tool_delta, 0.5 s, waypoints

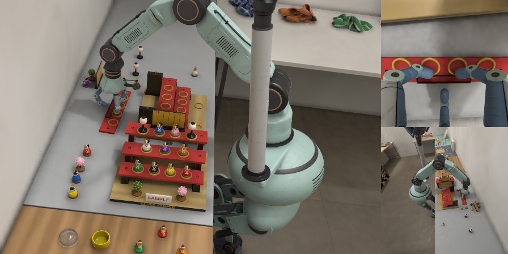R -181 1050 1357, 1 100 -1, -61 0 -80, 46, tips 0 -31 132, 27 16 133, -27 16 132. Base. Camera 1808, 7 63 77, 99 -11 0

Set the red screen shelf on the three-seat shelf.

R500500511500500500501t500500500i500500500m500500500 B500500500
